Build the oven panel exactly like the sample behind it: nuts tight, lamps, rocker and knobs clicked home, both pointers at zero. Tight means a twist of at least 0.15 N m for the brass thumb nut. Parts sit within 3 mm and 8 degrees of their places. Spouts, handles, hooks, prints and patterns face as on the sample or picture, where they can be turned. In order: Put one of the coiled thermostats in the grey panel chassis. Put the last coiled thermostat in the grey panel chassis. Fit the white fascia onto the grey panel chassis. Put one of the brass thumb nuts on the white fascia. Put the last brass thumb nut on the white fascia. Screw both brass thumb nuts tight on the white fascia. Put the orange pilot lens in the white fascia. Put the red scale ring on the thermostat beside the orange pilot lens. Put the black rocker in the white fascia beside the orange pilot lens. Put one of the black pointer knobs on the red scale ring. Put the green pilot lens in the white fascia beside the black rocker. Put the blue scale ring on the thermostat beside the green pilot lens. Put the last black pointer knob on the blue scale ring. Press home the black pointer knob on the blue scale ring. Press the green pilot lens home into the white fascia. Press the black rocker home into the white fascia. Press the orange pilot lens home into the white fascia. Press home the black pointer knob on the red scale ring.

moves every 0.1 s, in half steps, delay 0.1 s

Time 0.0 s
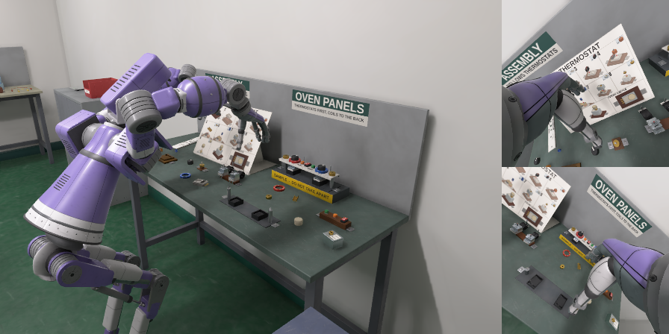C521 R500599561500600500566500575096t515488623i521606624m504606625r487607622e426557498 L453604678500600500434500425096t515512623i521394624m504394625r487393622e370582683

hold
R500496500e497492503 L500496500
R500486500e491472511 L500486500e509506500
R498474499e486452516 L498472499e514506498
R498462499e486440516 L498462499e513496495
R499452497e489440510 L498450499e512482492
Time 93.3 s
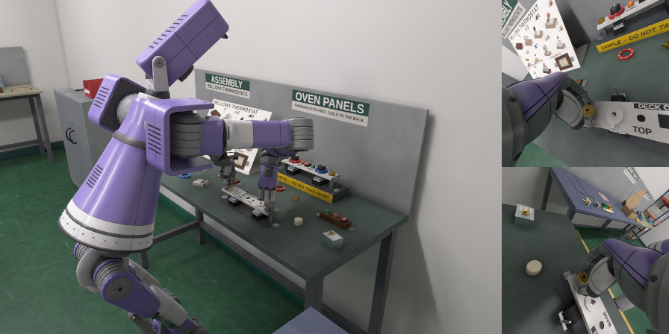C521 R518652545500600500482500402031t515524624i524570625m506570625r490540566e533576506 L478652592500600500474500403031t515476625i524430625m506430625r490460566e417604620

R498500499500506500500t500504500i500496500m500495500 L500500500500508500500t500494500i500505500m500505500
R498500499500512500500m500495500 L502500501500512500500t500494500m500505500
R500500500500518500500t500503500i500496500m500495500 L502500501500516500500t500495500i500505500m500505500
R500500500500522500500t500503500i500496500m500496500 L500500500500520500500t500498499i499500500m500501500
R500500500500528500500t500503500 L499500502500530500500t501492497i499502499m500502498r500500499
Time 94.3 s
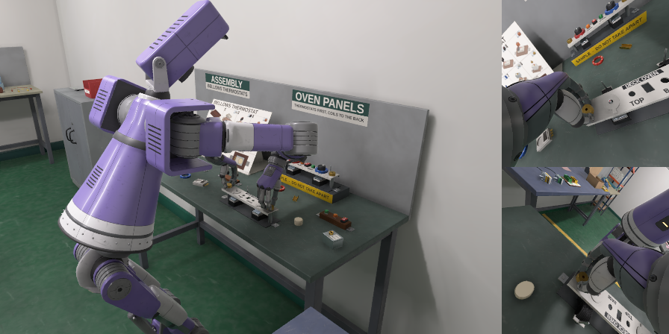C521 R517652545500600500433500426019t515529624i524563625m506563625r490540565e535577499 L478652592499600500427500431017t516470624i523437625m506438624r490460563e405595626

R500500500500606500500t502516495i499492498m499491497r500500497 L500500500498608499500t500483495i499506499m500507498r500500497
R500500500501604503500r500500497 L500500500498606499500t500484495i499506499r500499497
R500500500501592503500e503498418 L500500500498594499500e490442513
R500500500502578501500t501515496i499494498m500493497r500501497 L502500501498578499500i499507498r500499498
R500500500500570500500t501513496m500494497 L502500501498570499500t501485495i499506498r500499498
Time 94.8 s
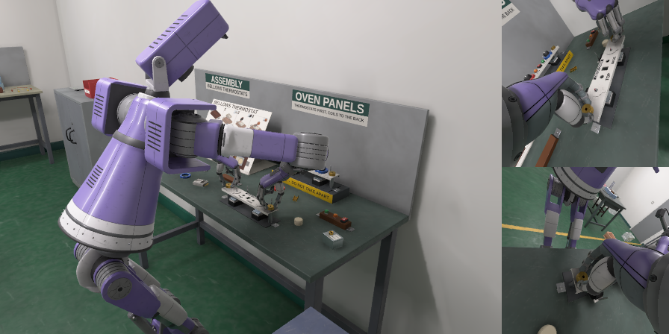C521 R517652545500600500400500508016t515530624i524562625m506561625r490540561e538579479 L478652592499600501401499516016t516468624i524437625m506437625r490459558e392580630

R500500500500568500500t501512497i499495499m500495498r500501497 L502500501498568499500
R500500500500566500500t501511497i499496499e494488447 L502500501500566500500
R500500500502564501500t501510497m500496498r500501498 L502500501500566500500t500486496r500499499e525514498
R500500500500568500500 L500500500500570500500
R500502500500572500500t501509498i499496499m500496499r500501499e493476462 L500500500500574500500
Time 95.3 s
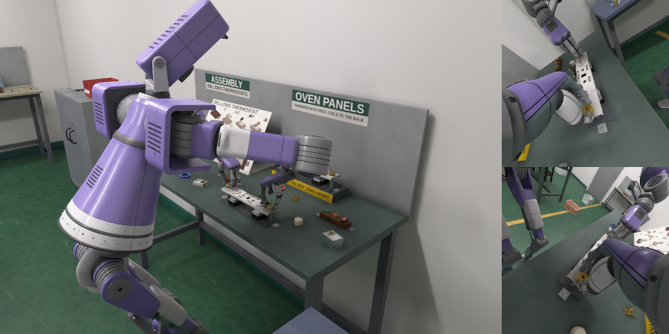C521 R517652545500600500422500563017t515530624i524562625m506561625r490542557e537576465 L478652592500600501427500569016t517469624i524437625m506438625r490458556e399573631

R500502500500574500500t501510498r500501499 L501500498499576502500
R501500498500570500500t501512497i499495498m500495498 L501500498499572502500m500506498
R498500499500564500500t501511497e495488478 L500500500500566500500
R498502499500562500500t501510497i500496498m500495498 L500500500500562500500t499487496i499505499m500505498
R498502499500566500500 L498500499502566501500
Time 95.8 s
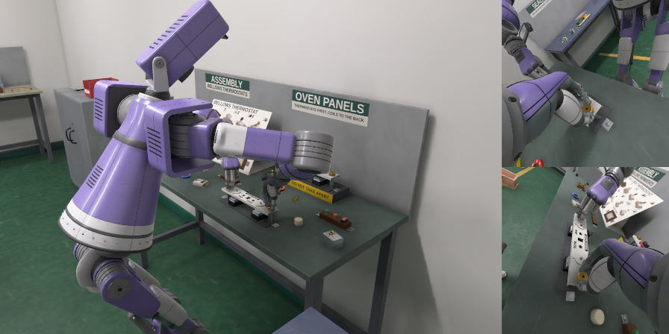C521 R517652545500600499468501595017t515530624i523562625m506561625r490543556e536571457 L478652592500600500476500597016t517469624i524437625m506438625r490457556e410579630

R498502499500576500500 L498500499502576501500e567504483
R500502500500584500500t503513496i499495499m500493497 L498500499502586501500t499488496
R500500500500596500500t503514496i499494499m500492497 L500500500501596503500t499489497
R499500502500604500500t503515496i498493499e506550549 L498500499501602503500e581496467
R499500502501610498500t502514496 L498500499502608501500e580482464
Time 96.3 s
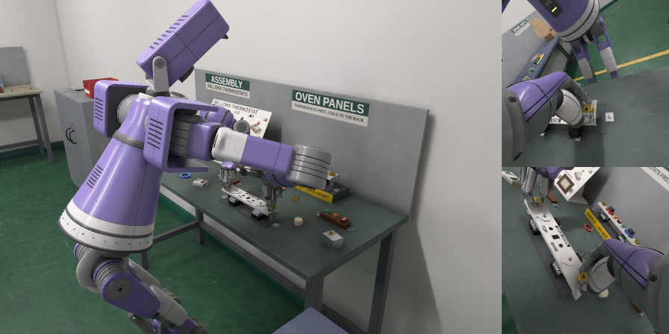C521 R517652545500600499539501592017t515531624i524562625m506562625r490543556e534581455 L478652592501600499548500588017t516469624i524437625m506437625r490457556e426580625

R499500502501608498500t502513496i499494498 L498500499502608501500t499489497i499504499m500505498
R500500500499604497500t502512497i499495498m500494498e501554598 L500500500502604501500e559482468
R500500500498592499500t503511497i500496498 L500500500502592501500
R499500502498566499500t503510498i499496499m500495498 L497500501502568501500t499490497
R499500502498538499500 L497500501502538501500
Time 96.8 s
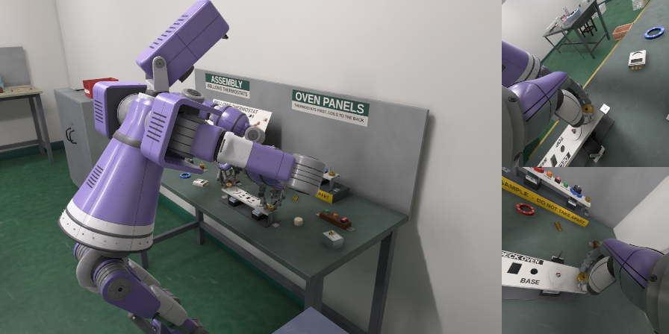C521 R517652545500600501597500526017t514530624i523562625m506562625r490543556e534594475 L479652592500600499598500517017t516469624i523437625m506437625r490457556e442576618

R499500502498516499500 L497500501502514501500
R500500500497506501500t502509497
Rt502508498i500497499 L500500500
Rt502507498m500496499 L500500500500500500500
Rt501506498i500498499m500497499 Li500503499m500504499
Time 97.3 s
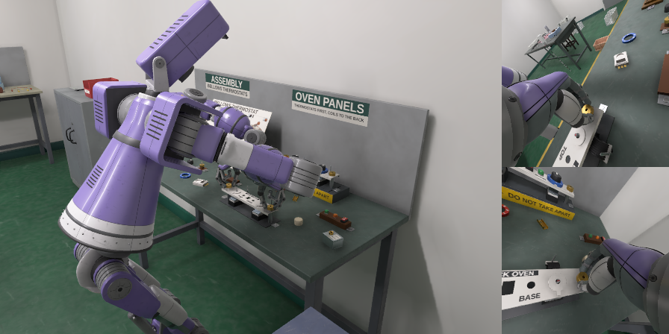C521 R517652545500600501600500509017t515530624i523562625m506562625r490543556e533597480 L478652592500600500600500500017t515470624i523438625m506438625r490457556e444576616

R499500502500496500500t501503500i500499500m500499500 L499500502500496500500t500496499i500501499m500502499
R499500502500490500500t500499500i499500500m500500499 L499500502500490500500t500501500i500499500m500499500
R499500502500478500500t500499500i499501500m500501500 L500500500500478500500
R500502500498464499500t500498500i500502500m500502500e508476473 L500500500500464500500t500502500i500498500m500498500
R500502500500438500500t500498500i500503500m500502500 L499500502500438500500t500502500i500497500m500498500e477504516
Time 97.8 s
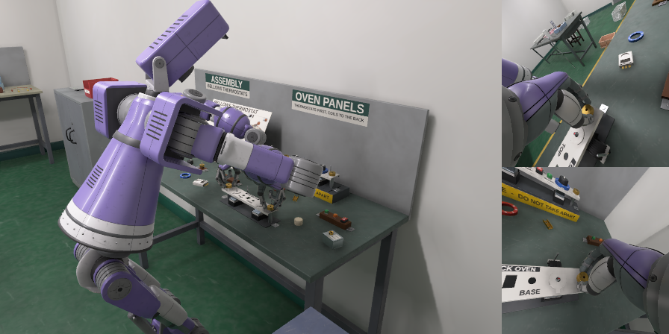C521 R517652545500600500598500520020t515528624i523563625m506563626r490543556e533596478 L478652592500600500599500511020t515471624i523436625m506436625r490457556e443577617

R500500500500414500500t500495500i500505500m500505500 L500500500501414498500t500505500i500495500m500495500r500500501
R501500498500396500500t500496500i500505500m500507500r500498505 L500500500500396500500m500495500r500502505e444508531
R501498498500390500500m500505500r500497506 L498500499500390500500i500497500r500501505
R498500499499392502500r500497507 L499500502498394499500r500501505e424504535
R501500498499394502500r500499506e496444452 L498502499498396499500i500499500r500501506
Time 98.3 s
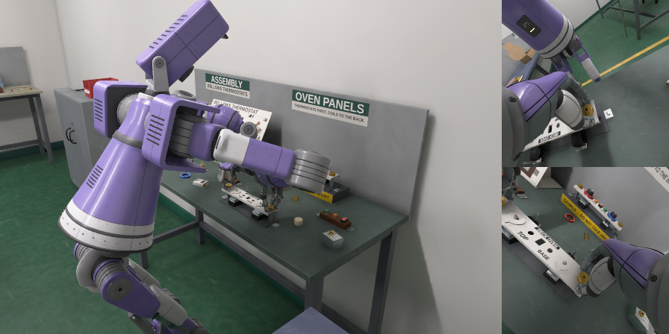C521 R517652545500600499554500584031t515524624i523569625m506570626r490540561e534585460 L478652592500600500561500580030t515476624i523431625m506430625r490459560e432578623

R503498499501406503500 L500500500498406499500
R502498501504422502500e507446503 L500498500500424500500r500501504
R500500500502434501500 L500500500500436500500
R502498501500438500500r500500501 L500500500500438500500
R504500502500442500500 L500500500499440497500e447490511
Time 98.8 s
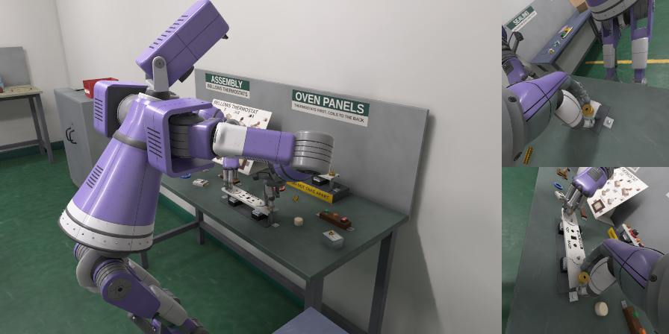C521 R517652545500600500483500599032t515523624i523570625m506570626r490540565e535571456 L478652592499600500492500600031t515476624i523430625m506430625r490460566e415579629

R504500502500442500500e505506518 L500500500499442497500
R500500500500442500500e501538507 L500500500500444500500
R497500497499438502500 L498500499500440500500
R498498499499436502500 L500500500500438500500e467474505
R499498502500432500500 L499500502500434500500
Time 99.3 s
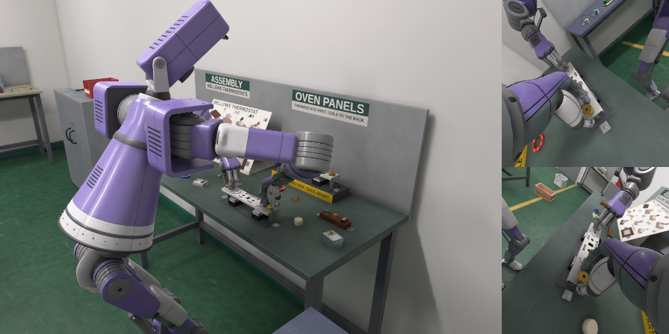C521 R517652545500600500440501580032t515523624i523570625m506570626r490540566e537573461 L478652592500600500447500585031t515476624i523430625m506430625r490460566e403576631

R499500502502432501500 L499500502500434500500e481466502
R500502500500436500500 L499500497500436500500
R500500500500440500500 L499498497498440499500
R500500500500440500500 L499500497498440499500
R500500500500434500500 L500502500500432500500
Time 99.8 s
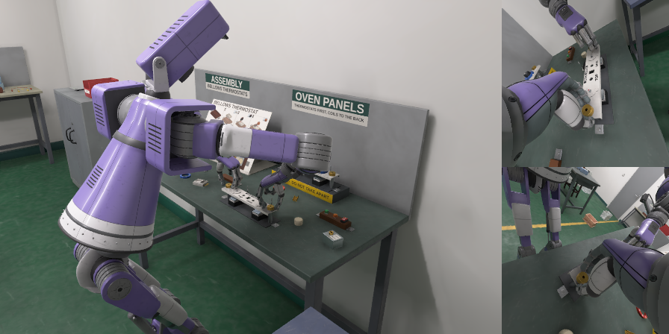C521 R517652545500600500406500535032t515523624i523570625m506570626r490540566e538577472 L478652592500600500410500544031t515476624i523430625m506430625r490460566e397571631

R500502500498422499500e500502572 L502500501502420501500e490552493
R500502500498408499500 L503500503501406498500
R501500503501396498500e492496589 L503498503501396498500e535554490
R499500502501392498500 L502500501501390498500
R500500500501390498500e486482584 L503498499501388498500e588558481
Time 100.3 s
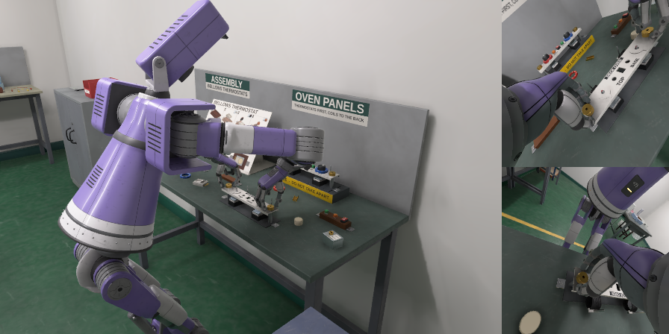C521 R517652545500600501411500454032t515523624i523570625m506570626r490540566e537578490 L478652592500600500407499463031t515476624i523430625m506430625r490460566e396584629

R503502499498394499500 L502500501502392501500
R502500501498398499500e485478557 L502500501502398501500
R500500500498416499500 L498502499501414503500
R500498500501444498500 L499502497501442503500
R500500500501474498500 L499502497501472503500
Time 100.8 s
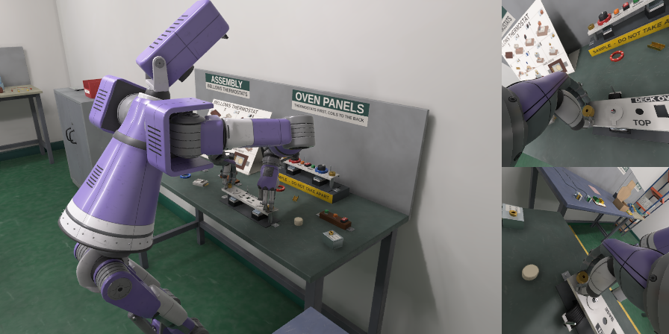C521 R517652545500600500475500403032t515523624i523570625m506570626r490540566e533574506 L478652592500600500467500406031t515476624i523430625m506430625r490460566e416598623

R500500500500490500500
hold
hold
R499500502500506500500t500504500i500496500m500496500 L500500500500506500500t500496500i500503500m500504500
R499500502501512498500t500505500i500495500m500494500 L500500500500512500500t500495500i500504500m500505500e494488508
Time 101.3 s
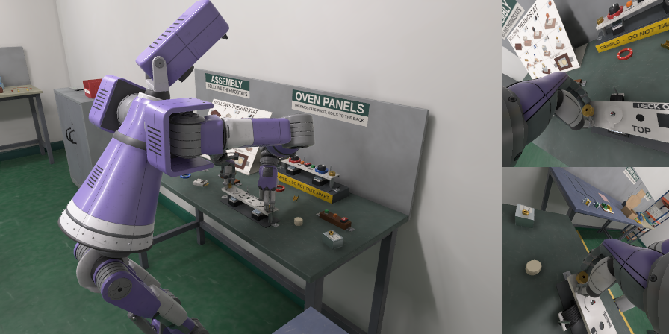C521 R517652545500600500482500402031t515523624i523570625m506570626r490540566e533574507 L478652592500600500474500404031t515476624i523430625m506430625r490460566e419600621

R498500499500518500500 L499500502500516500500t500495500
R500500500500520500500t500504500i500495500m500495500 L500500500500520500500t500495500i500504500m500505500
R500500500500528500500t500502500i500499500m500499500 L500500500500528500500t500499500i500504500
R500500500500540500500t501505499i500497499m500497499r500500499e505500485 L502500501500540500500t500499500i500499500m500501500
R500500500500566500500t501510497i499495498m500495497r500500497 L501500503500566500500t501494498i500500499m500501499r500500499
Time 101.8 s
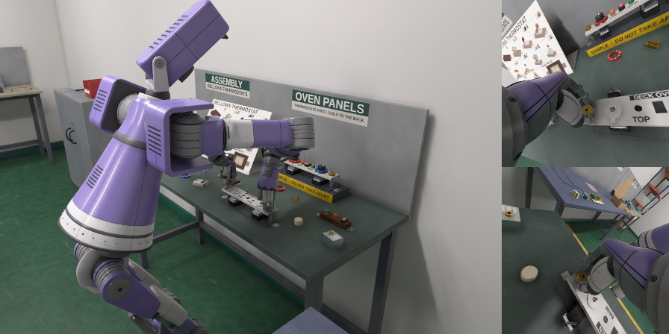C521 R517652545500600500467500405020t515529624i524564626m506563626r490540566e534575506 L478652592500600500459500409020t515471625i523436625m506437625r490460566e416597623

R500500500500590500500t501509498i499496499m500496498 L499500502500590500500t501490497i500502499m500502498r500500497e424448531
R501500498500604500500t501509498i499495499m500496499r500500497e516508437 L497500501500604500500t500489497m500503498
R501500498500608500500t501511497m500496499r500500497 L499500502500608500500t500488497i499503500m500504499r500500497
R500500500500608500500t502513496i499494498m500495498 L499500502498610499500t499488496i499504499m500505498r500500497
R500500500502604501500t503514496m500494497r500500497e508500411 L499500502498606499500t499487496i499505499m499506498e458440509
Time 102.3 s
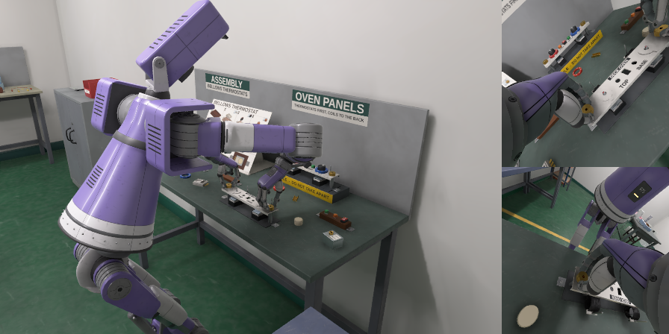C521 R517652545501600499407500463017t514530624i523563625m506562625r490540562e537576494 L478653592499600501404499471017t517469624i523437625m506437625r490460563e399585629

R498500499502592501500t503515496i499492498m500492498r500501497 L502500501498592499500t499487496i499506498m499507497r500500497
R498500499502578501500t502516495 L502498501498578499500t500486496i499507498m500508497r500499497
R498500499502568501500m500493497r500501497e500494438 L502500501498568499500e538434504
R498500499500560500500t502514496i499494498m500494497r500501498 L501500503498562499500r500499498e545436503
R498500499500554500500t502512497i499495499m500496498r500501498 L501498503500554500500e533470500
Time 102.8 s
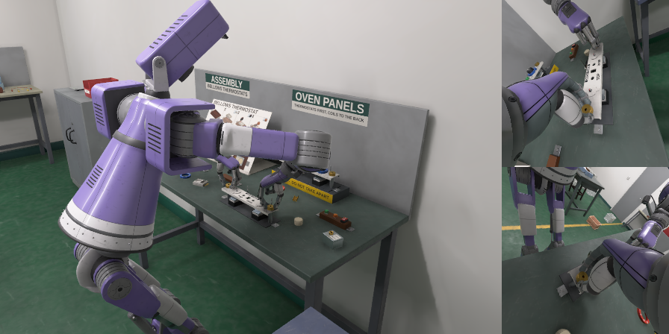C521 R517652545500600500406500535016t514530624i524562625m506561625r490541557e538576474 L478653592500600500410500543017t516469624i523438624m506437624r490459558e397570631

R498500499502552501500t502510498i499496499r500501499 L503498503500552500500r500499498e513514500
R498500499502552501500r500501499 L502500501500554500500e503542499
R498500499500556500500m499497499 L502500501500560500500
R500502500498564499500t503509498i500497499 L500498500500566500500t499485495r500499499
R501502498500570500500t502508498i500498499m500498499 L500498500500572500500
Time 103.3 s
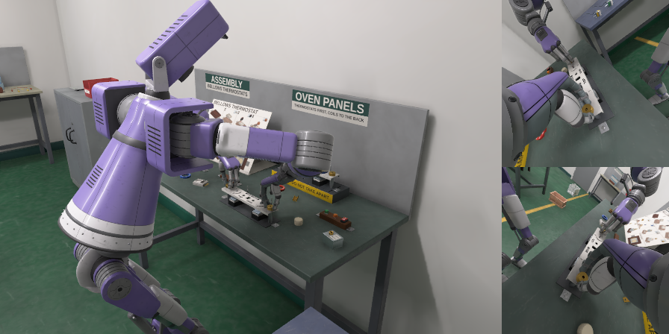C521 R517652545500600500434500575017t514530624i523562625m506561625r490543556e537573464 L478653592500600500441500580017t517469624i523437625m507438624r490458556e402572631

R498500499501570498500t502506498r500500501 L500498500500572500500
R496500498500566500500r500500502 L502500501500568500500
R496500500500562500500t502507498i499496499m500496499 L500500500499564502500
R497502501500564500500t502511497i499495499m500495498 L500498500502566501500e559504487
R498502499500574500500t503514496i499494498m499494497r500500499 L500498500502572501500
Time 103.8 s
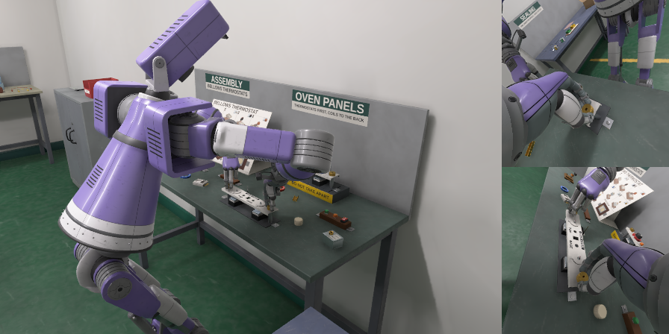C521 R517652545500600499487501599018t514530624i524562625m506562625r490543558e535571456 L478653592500600499496501600017t516469624i523437625m507437625r490457556e413577629

R498500499500582500500 L500500500502580501500e572500478
R500500500500594500500m500494498 L500500500500594500500t499486496
R499500502501602498500t504513496 L500500500502604501500e581496467
R499500502501610498500t504515495i499493498m500492497 L500500500502608501500
R499500502501610498500t504516495e506556591 L500498500502608501500e575482462
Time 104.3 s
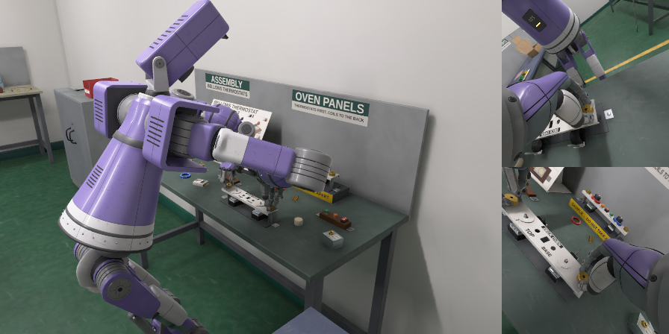C521 R517652545499600500560500580017t514531624i524562625m506562625r490543556e534583457 L478653592501600499567500574017t516469624i523437625m507437625r490457556e430578624

R499500502500606500500t504515496r500501499 L500500500502606501500
R499500502498596499500 L500500500502596501500e549480470
R499500502498574499500 L500500500502574501500
R499498502496544498500 L499498502502544501500
R499500502498518499500t503514496i499494498m500494498 L497498501502518501500
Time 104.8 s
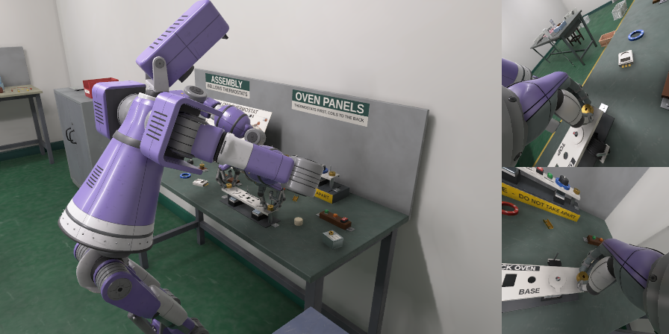C521 R517652545499600501599501513016t515531624i524562625m506561625r490544556e534595477 L479653592500600499600500504017t516469624i523437625m507437625r490457556e444574617

R499500502498506499500 L500500500502506501500
Rt502513496 L500500500
Ri499494499m500494498
Rt502512497i499495499m500495498 Lt500486496
R499500502498496499500t501506499i500497499m500497499 L499498502500496500500t500493498i500503499m500504499
R499500502498490499500t501500500i500500499m500500499 L499500502500490500500t500501500i500499500m500499500
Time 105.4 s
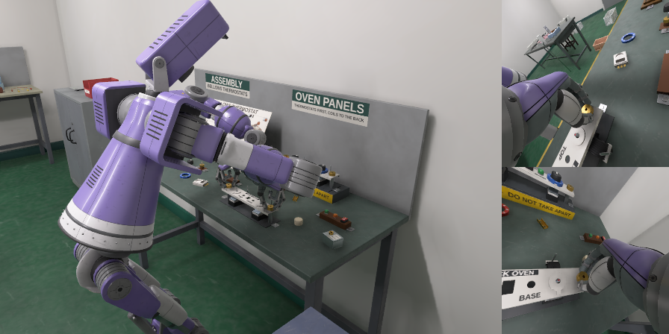C521 R517652545500600501600500509017t515530624i524563625m506562625r490544556e533597480 L478653592500600500600500500017t515469624i523438625m507437625r490457556e445574616

R499500502500480500500t500499500i500501500m500501500 L500500500500480500500
R499500502499468502500t500498500i500502500m500502500e507478475 L500500500500468500500t500501500i500498500m500498500
R502500501497444501500t500498500i500502500m500502500 L500500500500444500500t500502500i500498500m500498500
R502500501498418499500t500497500i500503500m500503500 L500500500500418500500t501503500i500496500m500497500e465508523
R500500500500400500500t500495500i500505500m500507500r500498504e501448408 L497500501500400500500t500505500i500495500m500496500r500502504
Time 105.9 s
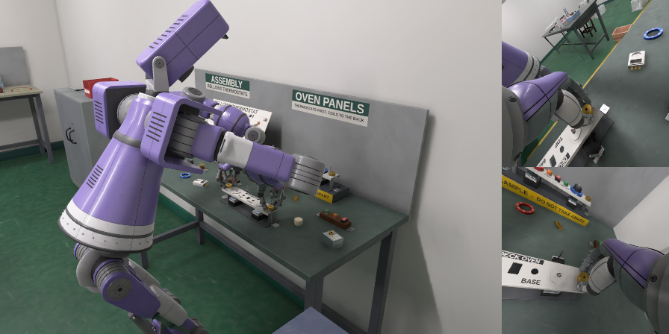C521 R517652545500600500595500532021t515528624i524564625m506564625r490544556e534593474 L479653592500600500597500524021t515471624i523435625m507435625r490457556e442575618

R499500497500394500500m500506500r500497506 L500498500500394500500t500504500r500501505
R501498498500392500500m501504500r500498507 L500500500500394500500i500498501r500501505
R501502498499392502500r500499506e495444445 L498502499498394499500m500499500r500501506e419504537
R500500500501404503500r500499504 L499500502498404499500r500501505
R502498501501420503500r500499503e507448499 L499498502500420500500r500501504
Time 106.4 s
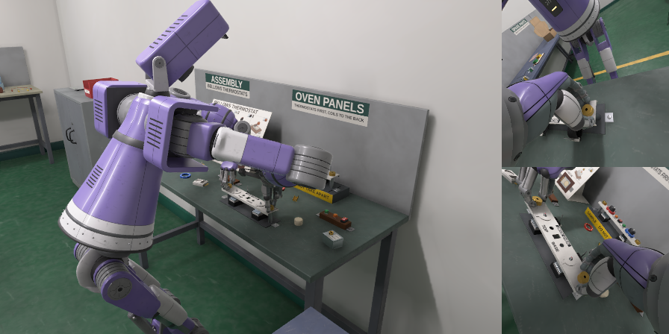C521 R517652545500600499531501595032t515523624i524569625m506570625r490541563e534580455 L478653592500600500540500592031t515476624i523430625m507431625r490459562e426577626

R502498501502432501500e511446518 L500500500500432500500r500500502
R502500501502436501500 L500500500501438498500i500499500
R503500499500440500500 L498500499499440497500e448490511
R504498502500442500500e506496520 L498500499498442499500
R502500501500442500500e501534507 L500500500500442500500
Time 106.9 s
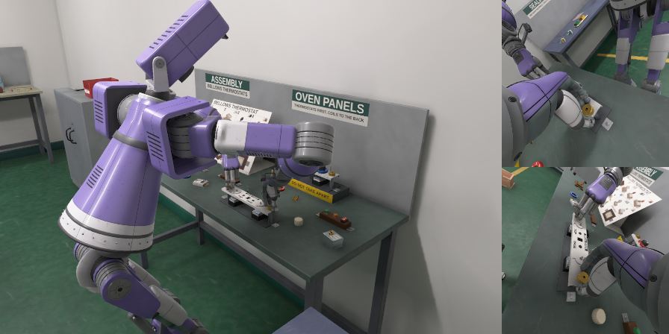C521 R517652545500600500466500594032t515523624i524569625m507570625r490540566e536567459 L478652592500600500473500596031t515476624i523430626m507430625r490460566e411575630

R498502499499440502500 L500500500500442500500
R498500499500438500500 L500500500500442500500
R497498501500438500500 L500500500500442500500e479466503
R500500500500438500500 L500500500500438500500
R500500500500442500500 L500500500500440500500e484476501
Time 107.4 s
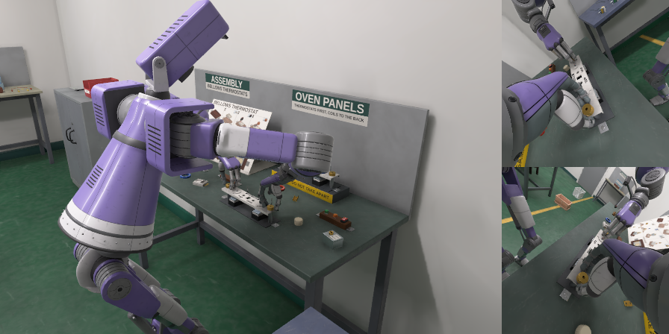C521 R517652545500600500426500567032t515523624i524569625m507570625r490540566e537574464 L478653592500600501432499574031t515476624i523430626m507430625r490460566e402570631

R500500500500442500500 L499500497498442499500
R499500502500442500500 L498500499498444499500
R499500502500444500500 L500500500500444500500
R500500500500434500500 L502500501502432501500
R501502498498418499500e499502574 L502500501502416501500
